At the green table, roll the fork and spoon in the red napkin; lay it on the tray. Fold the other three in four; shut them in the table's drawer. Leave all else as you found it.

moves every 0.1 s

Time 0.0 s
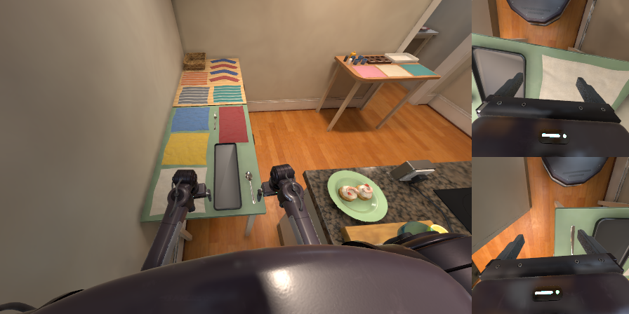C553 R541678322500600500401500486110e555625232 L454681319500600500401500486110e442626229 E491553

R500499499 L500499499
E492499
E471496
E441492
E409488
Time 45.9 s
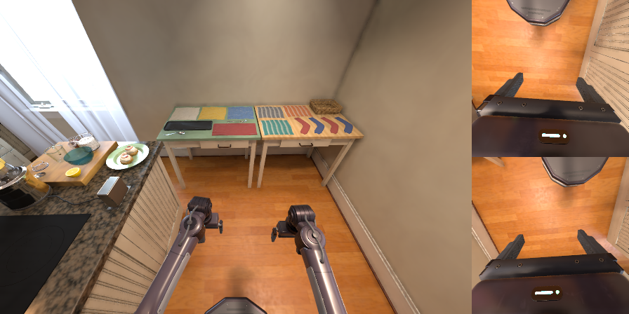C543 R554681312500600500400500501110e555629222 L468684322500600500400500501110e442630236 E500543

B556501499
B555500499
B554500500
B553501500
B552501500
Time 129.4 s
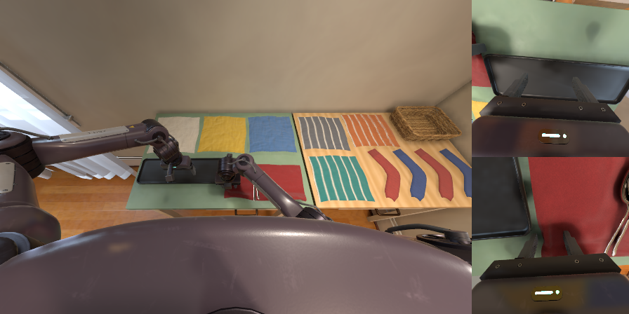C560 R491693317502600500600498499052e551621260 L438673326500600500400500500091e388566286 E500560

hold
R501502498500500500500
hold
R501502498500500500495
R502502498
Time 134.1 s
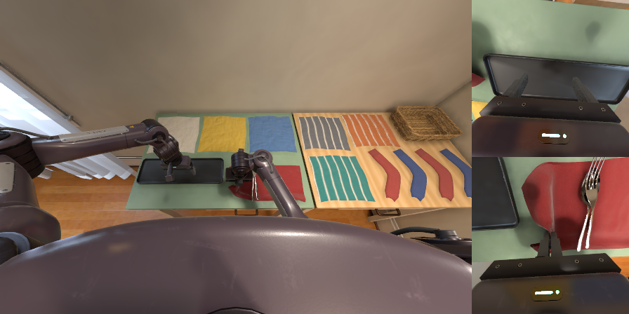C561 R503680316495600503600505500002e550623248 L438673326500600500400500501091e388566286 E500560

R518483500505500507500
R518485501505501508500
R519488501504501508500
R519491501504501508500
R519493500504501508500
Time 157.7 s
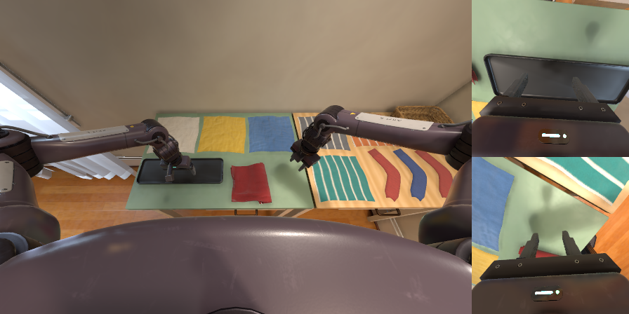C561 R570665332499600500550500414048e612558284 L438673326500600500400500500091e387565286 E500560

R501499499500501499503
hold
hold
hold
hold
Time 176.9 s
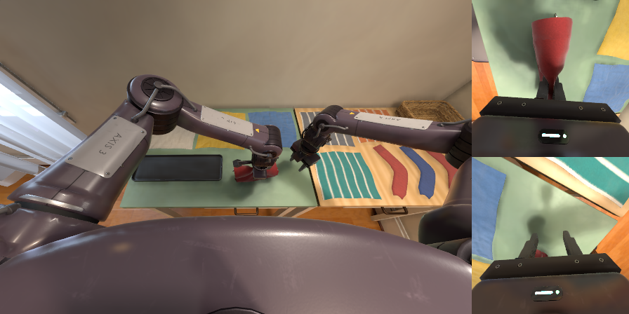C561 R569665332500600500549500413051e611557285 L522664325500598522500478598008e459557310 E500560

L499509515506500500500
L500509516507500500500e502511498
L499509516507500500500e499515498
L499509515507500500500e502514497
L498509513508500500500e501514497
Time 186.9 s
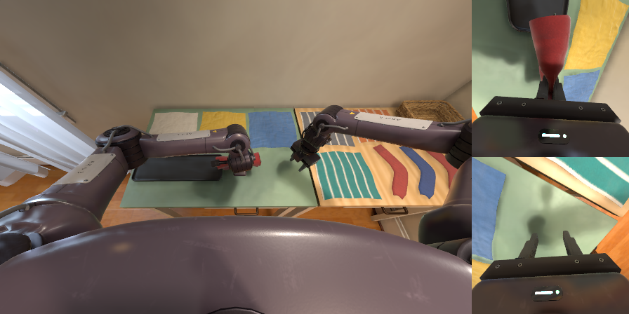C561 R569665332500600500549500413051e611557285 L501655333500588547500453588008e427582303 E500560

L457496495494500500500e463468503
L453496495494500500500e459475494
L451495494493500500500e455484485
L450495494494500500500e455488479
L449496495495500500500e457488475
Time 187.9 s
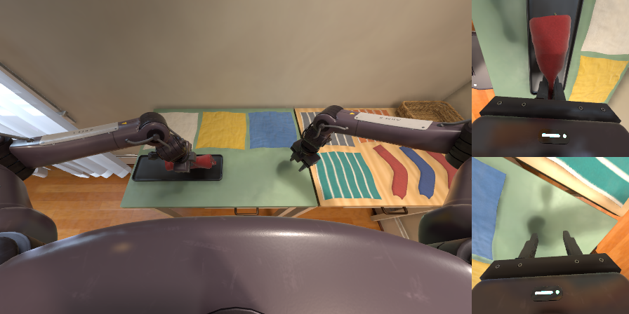C561 R570665332500600500549500413051e612557285 L449652329500597526500474597008e383564282 E500560

L464498497497500500500
L469498497497500500500
L476498497497500500500
L482499498498500500500
L487501499498500501500
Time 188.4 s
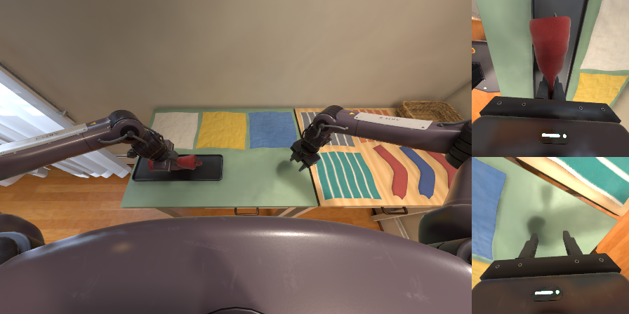C561 R570665332500600500549500413051e612557285 L433652328501598521500479598008e376560271 E500560

L491502499
L493504499499500500500
L493507499
L494508499499500500500
L495508499
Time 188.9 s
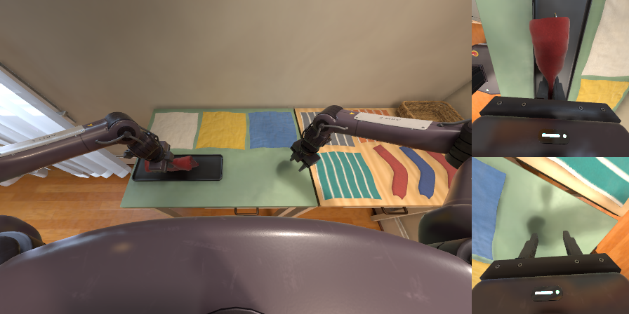C561 R570665332500600500550500413051e612557285 L428655328500598518501482598008e376561270 E500560

L497508500499500500500
L498508500
L499507502
L500506503501500500500
L500505504502500500500
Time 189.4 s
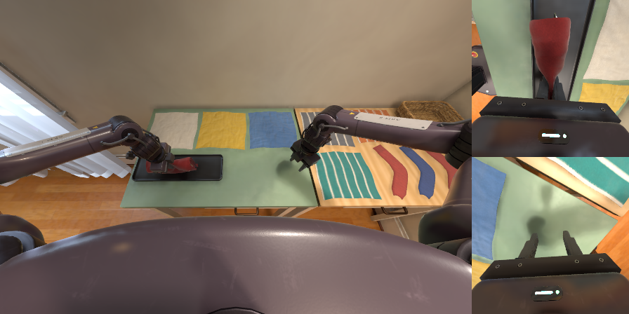C561 R570665332500600500549500413051e612557285 L427660330500598518501482598008e376562271 E500560

L500505506503500500500
L500505508504500500500
L500505508504500500500
L500505508504500500500
L501505509504500500500
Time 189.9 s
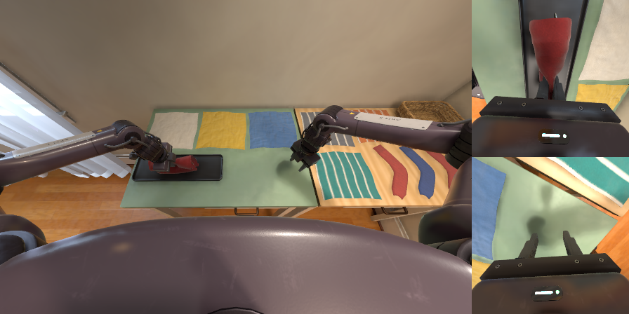C561 R570665332500600500549500413051e612557285 L427663334500597524501476597008e377564271 E500560

L501505509504500499500
L500506509504500500500
L500506510505500500500
L500506511506500500500
L500507511506500500500
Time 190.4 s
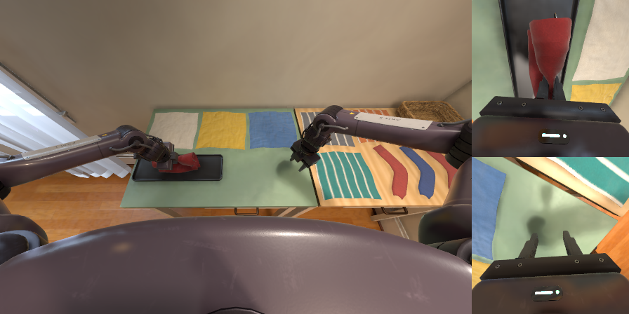C561 R570665332500600500549500413051e612557285 L427667340500595532501468595008e378566272 E500560

L500507511506500500500
L500506510507500500500
L500505509507500500500
L500505507507500500500
L501505506507500499500
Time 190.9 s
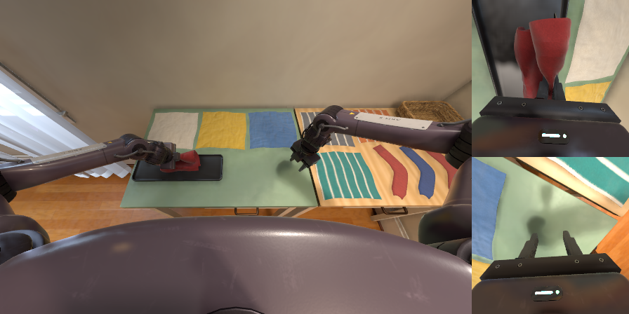C561 R570665332500600500549500413051e612557285 L427671346500590543501457590008e378569271 E500560

L500505504507500499500
L500505502507500500500
L500505502508500500500
L500505502508500500500
L500504502509500500500
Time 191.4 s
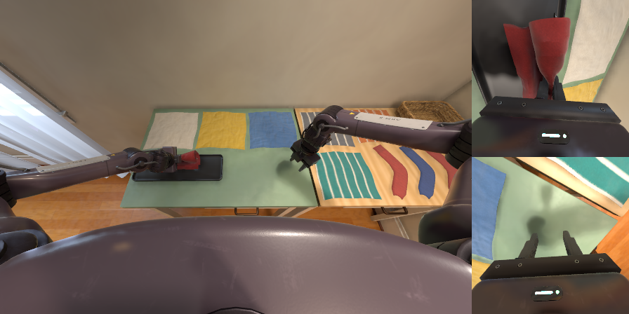C561 R570665332500600500549500413051e612557285 L427675348500583555500445583008e378571269 E500560

L501503502509500500500
L500503501508500500500
L500502501509500500500
L500500500510500500500e503505502
L501499499510500500500
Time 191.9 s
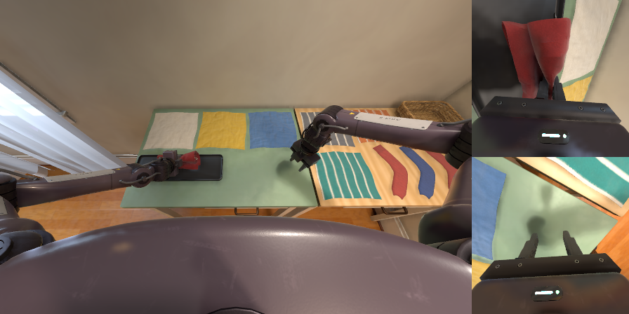C561 R570665332500600500549500413051e612557285 L427677350500573569500431573008e379574268 E500560

L501499499511500500500
L500499497512500500500
L500498497512500500500
L500498496512500500500
L500498496511500500500
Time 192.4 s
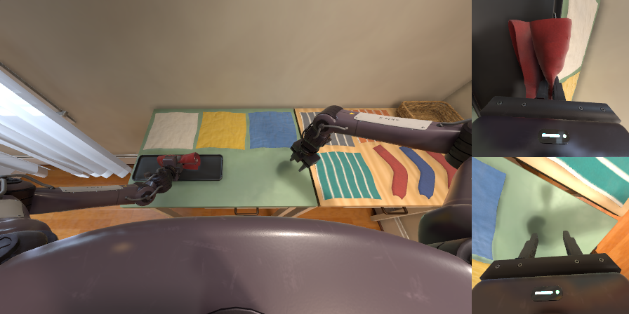C561 R570665332500600500549500413051e612557285 L427677349500557582500418557008e381580268 E500560

L501497496509500500500
L500497497507500500500
L500498497505500500500
hold
hold
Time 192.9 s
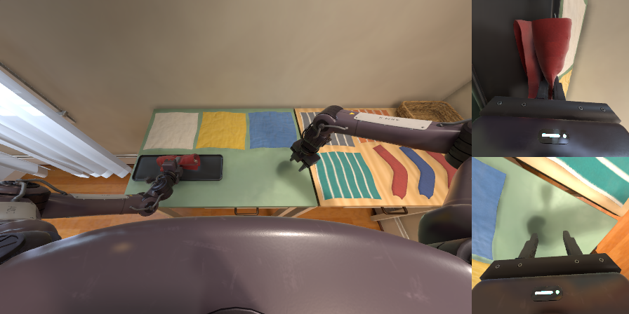C561 R570665332500600500549500413051e612557285 L427676347500547588500412547008e383584268 E500560

hold
hold
hold
L502499500
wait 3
L500498500500500500510
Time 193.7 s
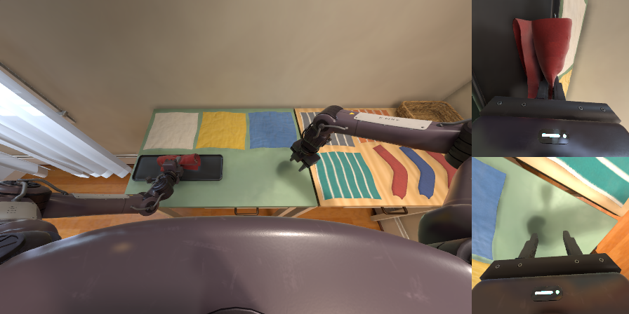C561 R570665332500600500550500413051e612557285 L428676348500547588500412547008e383584268 E500560

L500496501500500500511
L500495501
L500495501500500500520
L500495501
L500496501500500500521
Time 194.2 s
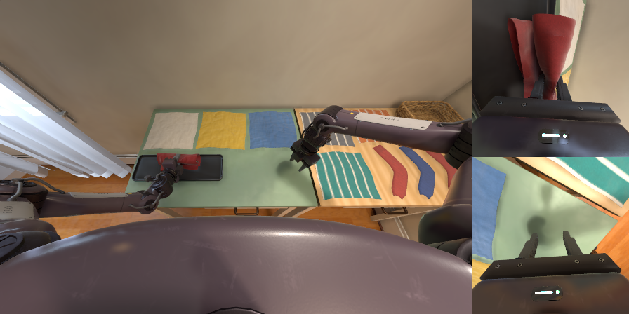C561 R570665332500600500549500413051e612557285 L428674349500548588500412548028e382583268 E500560

L500496501
L500495501501500500509
L500495501
L500496500
L500497499
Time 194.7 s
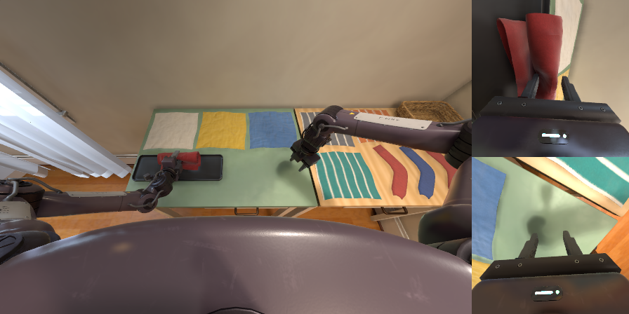C561 R570665333500600500549500413051e612557285 L428672350500547588500412547046e382582268 E500560

L500498496
L500497493
L500497491
L500496489
L500495487
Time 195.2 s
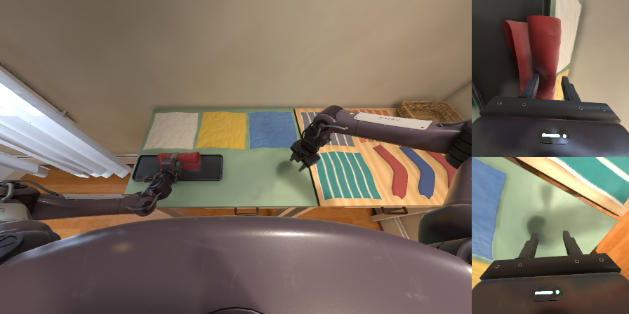C561 R570665332500600500549500413051e612557285 L428671346500547588500412547046e381581266 E500560

L500494486e497496499
L501494486
L500493487
L500494487
L501493488
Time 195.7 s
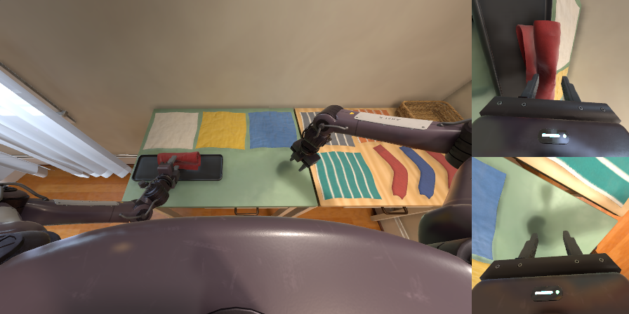C561 R570665333500600500550500413051e612557285 L428667339500547588500412547046e378578264 E500560

L500492490499500500500
L500492491497500500500
L500490491494500500500
L500488491491500500500
L501488491489500499500
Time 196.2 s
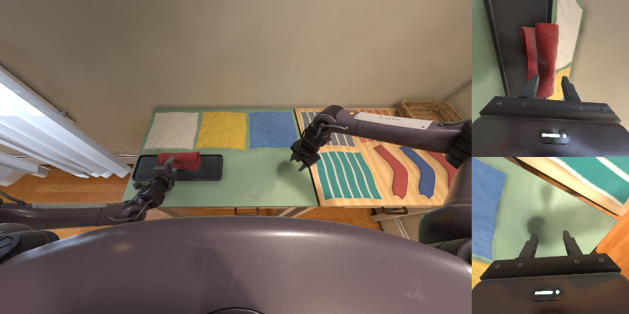C561 R570665333500600500549499413051e612557285 L428663334500555583500417555046e374572259 E500560

L501490493490500499500
L500493494492500500500
hold
hold
L500499499
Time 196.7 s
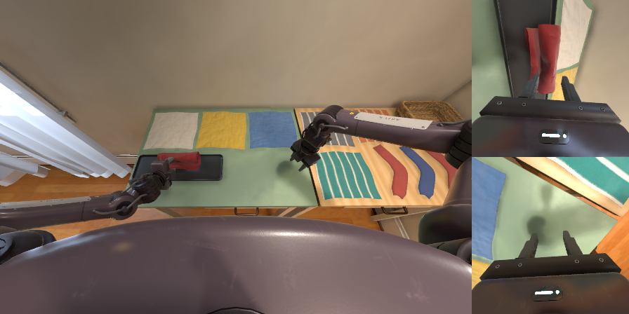C561 R570665333500600500549499413051e612557285 L428660332500564577500423564046e371565255 E500560

L500499499500500500500
hold
L501499499500500500503
L501499500499499500500
L500500501498499499506
L501500503496498497500
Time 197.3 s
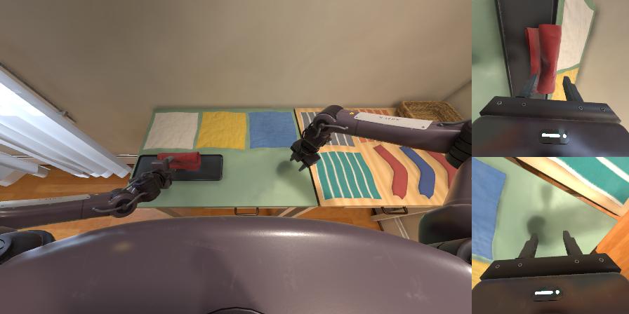C561 R570665333500600500550500413051e612557285 L428660332500566575499425566052e371565255 E500560

L501500505494496495503
L500501506493495494500
L499501507492494494503
L500501508490493494500
L500501509489492493503
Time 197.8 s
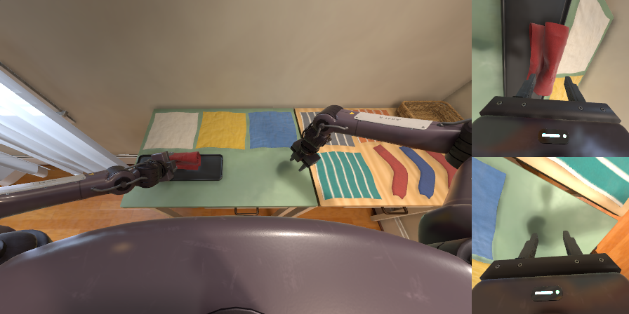C561 R570665333500600500549500413051e612557285 L428660337500577564482438576061e371563257 E500560

L500501509489491493500
L500501509489490493503
L500501510488489493500
L500501509488488493503
L500500509489488494500e509501523
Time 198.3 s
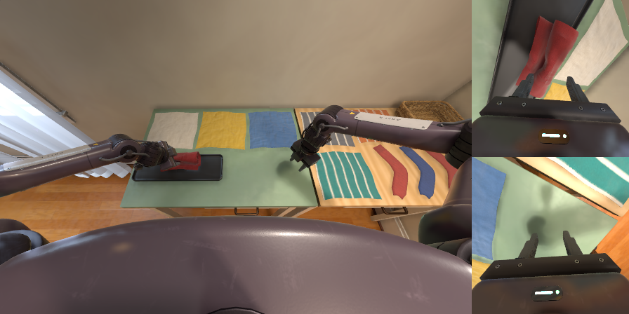C561 R570665332500600500549500413051e612557285 L428661343501589546458459581067e374564266 E500560

L500500509490489495503
L500500508491489495500
L500500506492489496500
L500500507493489496500
L501500507494488496503
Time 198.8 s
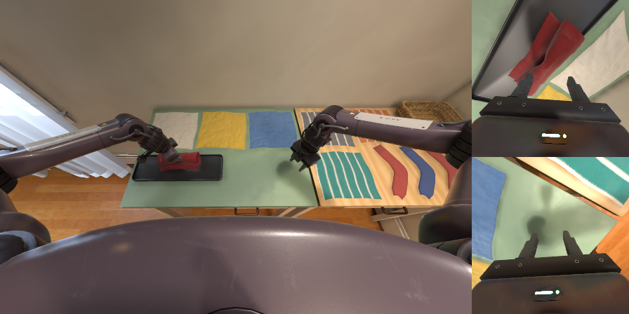C561 R570665332500600500549500413051e612557285 L428662348500595531438476575073e379565275 E500560

L500500507494487496500
L500500507494487496500
L501500507494486496500
L500500507494485497503
L500500507494484497500
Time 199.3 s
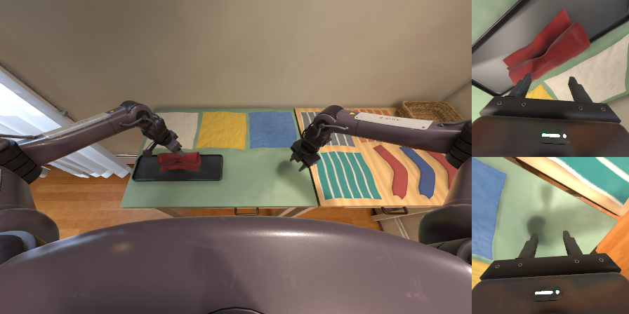C561 R570665332500600500549500413051e612557285 L428662353500598520418489557076e385568282 E500560

L501501507494484497500
L500501507495484498500
L500500507495484498503
L501501507495485498500
L501501507495485498500
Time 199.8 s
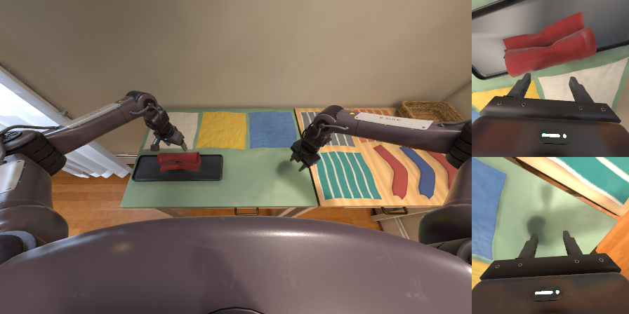C561 R570665332500600500549500413051e612557285 L428663357500600509405498530079e392570289 E500560

L500501506495486499500
L500501505496487499503
L500501505497488500500
L500501504497490500500
L501501503498491500500
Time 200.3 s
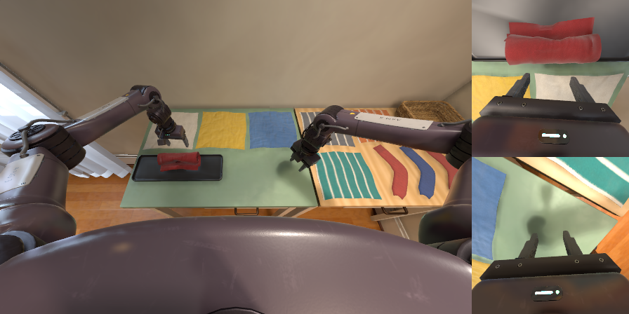C561 R570665332500600500549500413051e612557285 L428664360500600502400500507082e399572294 E500560

L501502502498493500503
L500502501498495500500
L500502502
L500507501500499500500
L501513500
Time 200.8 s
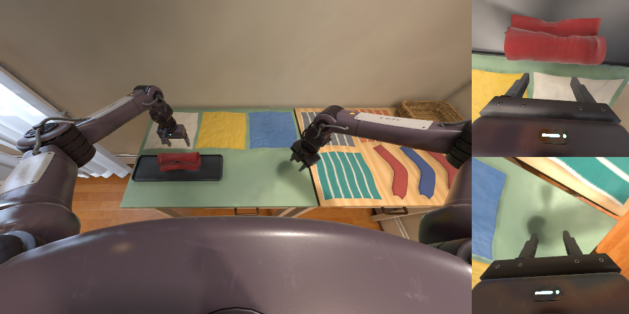C561 R570665332500600500549500413051e612557285 L429667362500600500400500500085e403573297 E500560

L501519499
L501521499
L501518499e512505505
L500513499
L500506498
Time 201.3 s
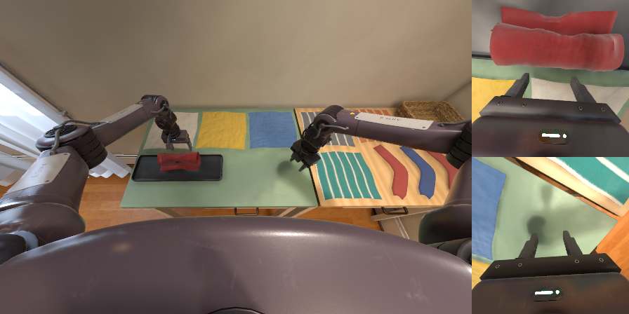C561 R570665332500600500549500413051e612557285 L429677362500600500400500500085e407576298 E500560

L500502495
L499500493
L500499492
L500499491
L500499489
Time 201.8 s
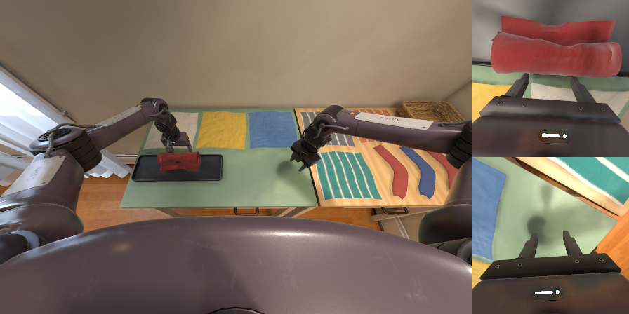C561 R570665332500600500549500413051e612557285 L429677359500600500400500500085e405577296 E500560

L500499488
L500499488
L500499488
L500499489
L500500490
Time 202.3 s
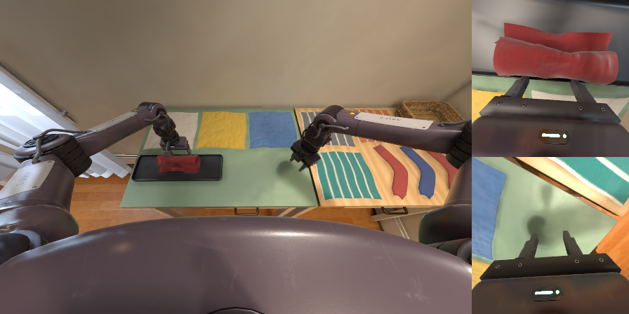C561 R570665332500600500549500413051e612557285 L429677353500600500400500500085e400577292 E500560

L500500491
L500500492
L500501493
L499502494
L500502494
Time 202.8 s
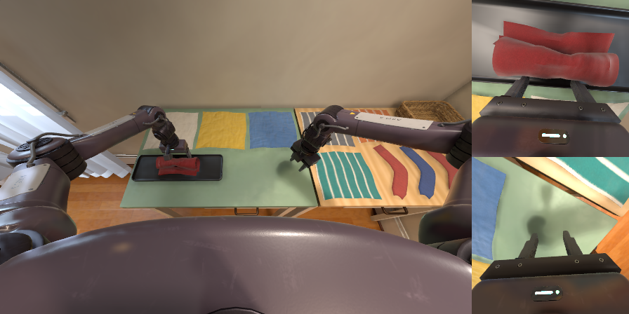C561 R570665332500600500549500413051e612557285 L429678350500600500400500500085e397578290 E500560

L500502495
hold
L500498499
L500495501
L500491503
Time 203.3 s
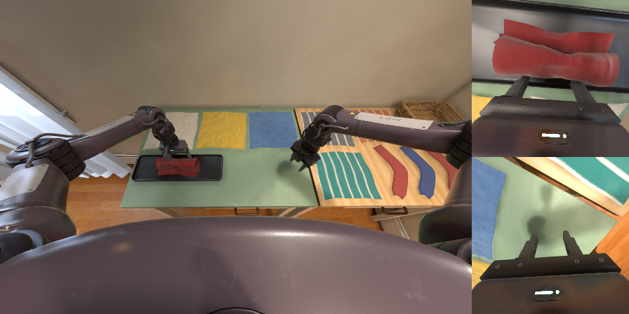C561 R570665332500600500549500413051e612557285 L429677349500600500400500500085e397577290 E500560

L500489505
L500486505
L500482505
L500479506
L500479505
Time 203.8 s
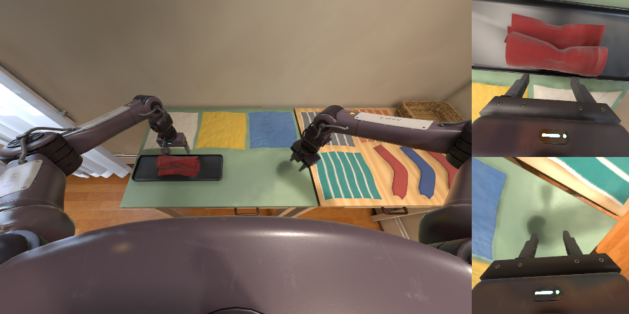C561 R570665332500600500550500413051e612557285 L429668353500600500400500500085e397574291 E500560

L500483503
L500487503
L500493501
hold
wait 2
L499502499500499500504
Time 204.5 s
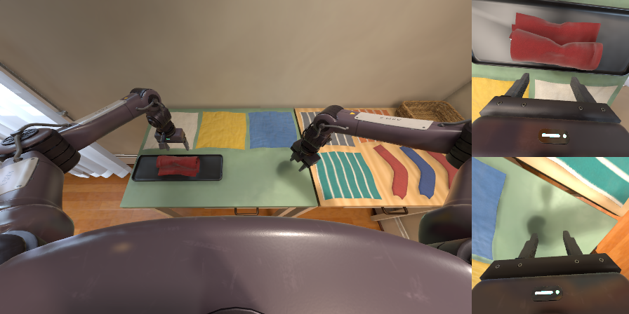C561 R570665332500600500549500413051e612557285 L429664354500600500400500500085e396572292 E500560

L499506500500499500507
L498510500500498500500
L498513500501497500509
L497515500501497500500
L497515501500497500504
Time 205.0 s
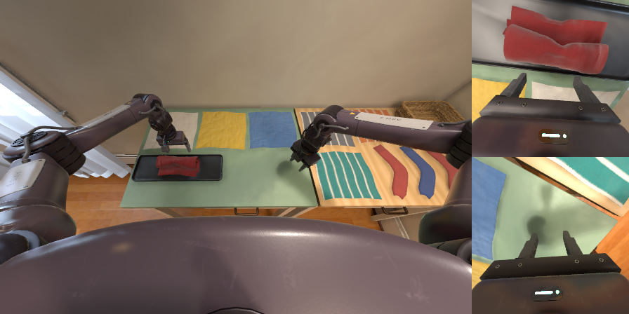C561 R570665332500600500549500413051e612557285 L428670355500600500400500496096e398575292 E500560

L498513500500498500500
L499512499500498500500
L499509498e506501504
L500505497
L500503495
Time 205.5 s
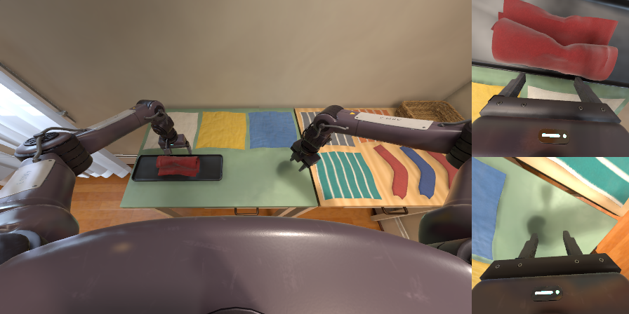C561 R570665332500600500549500413051e612557285 L427676355500600500400500493100e400577293 E500560

L499504492
L500502493
L500501493
L500501492
L500501492
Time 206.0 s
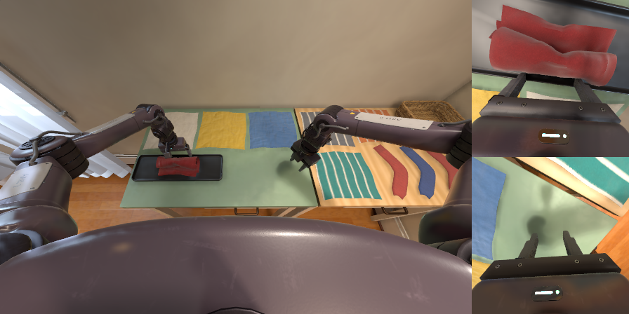C561 R570665332500600500549500413051e612557285 L427678352500600500400500493100e398577291 E500560

L500501492500499500500
L500501492
L500500492
L500500492500499500500
L500500492
